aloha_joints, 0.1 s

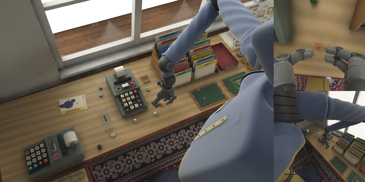R joints 76 51 -124 121 -53 -30 -90, 461 -283 35, 0 1 -100, -44 -90 0, 29, tips 0 -27 158, 15 25 160, -15 25 160. Torso joints 907. Base. Camera 177 454 1357, 30 -45 -84, -80 -60 3
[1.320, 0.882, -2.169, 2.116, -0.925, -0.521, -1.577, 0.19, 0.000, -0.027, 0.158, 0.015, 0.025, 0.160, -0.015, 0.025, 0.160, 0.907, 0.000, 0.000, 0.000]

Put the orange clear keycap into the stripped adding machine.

[1.290, 0.874, -2.169, 2.090, -0.897, -0.536, -1.591, 0.15, 0.000, -0.024, 0.158, 0.015, 0.020, 0.160, -0.015, 0.021, 0.160, 0.907, 0.000, 0.000, 0.000]
